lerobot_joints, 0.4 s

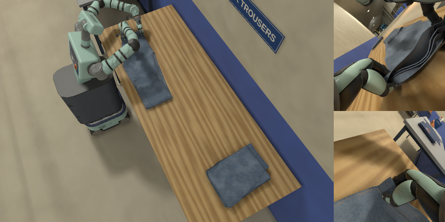R joints 126 25 -92 94 -89 58 165, 429 137 41, 0 -24 -97, -1 97 -24, 3, tips 14 34 103, 18 49 104, 3 50 104. L joints 97 68 -81 86 -52 62 91, 587 138 40, 0 -25 -97, 0 97 -25, 5, tips 15 -33 102, 18 -50 104, 4 -51 104. Torso joints 111. Base. Camera 130 -1409 1710, 17 41 -90, 90 -44 -3
{"right_j1.pos": 125.5, "right_j2.pos": 25.1, "right_j3.pos": -92.0, "right_j4.pos": 94.1, "right_j5.pos": -88.7, "right_j6.pos": 58.2, "right_j7.pos": 165.5, "right_grip.pos": 3, "right_thumb_x.pos": 13.6, "right_thumb_y.pos": 33.7, "right_thumb_z.pos": 102.6, "right_index_x.pos": 17.9, "right_index_y.pos": 48.5, "right_index_z.pos": 104.4, "right_middle_x.pos": 3.4, "right_middle_y.pos": 49.7, "right_middle_z.pos": 104.4, "left_j1.pos": 96.7, "left_j2.pos": 67.8, "left_j3.pos": -81.2, "left_j4.pos": 86.3, "left_j5.pos": -52.0, "left_j6.pos": 61.7, "left_j7.pos": 91.3, "left_grip.pos": 6, "left_thumb_x.pos": 14.5, "left_thumb_y.pos": -32.9, "left_thumb_z.pos": 102.3, "left_index_x.pos": 17.9, "left_index_y.pos": -50.3, "left_index_z.pos": 104.3, "left_middle_x.pos": 3.9, "left_middle_y.pos": -50.5, "left_middle_z.pos": 104.4, "t1.pos": 111.3, "forward.pos": 0.0, "left.pos": 0.0, "turn_left.pos": 0.0}

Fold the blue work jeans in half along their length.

{"right_j1.pos": 127.4, "right_j2.pos": 30.7, "right_j3.pos": -89.0, "right_j4.pos": 97.8, "right_j5.pos": -86.4, "right_j6.pos": 60.1, "right_j7.pos": 163.7, "right_grip.pos": 0, "right_thumb_x.pos": 14.4, "right_thumb_y.pos": 44.0, "right_thumb_z.pos": 98.5, "right_index_x.pos": 17.5, "right_index_y.pos": 41.3, "right_index_z.pos": 101.5, "right_middle_x.pos": 3.4, "right_middle_y.pos": 45.7, "right_middle_z.pos": 102.6, "left_j1.pos": 103.1, "left_j2.pos": 67.4, "left_j3.pos": -82.4, "left_j4.pos": 86.9, "left_j5.pos": -54.9, "left_j6.pos": 64.1, "left_j7.pos": 97.5, "left_grip.pos": 0, "left_thumb_x.pos": 14.3, "left_thumb_y.pos": -42.3, "left_thumb_z.pos": 98.7, "left_index_x.pos": 17.2, "left_index_y.pos": -43.5, "left_index_z.pos": 102.3, "left_middle_x.pos": 3.2, "left_middle_y.pos": -47.6, "left_middle_z.pos": 103.4, "t1.pos": 111.4, "forward.pos": 0.0, "left.pos": 0.2, "turn_left.pos": 0.0}
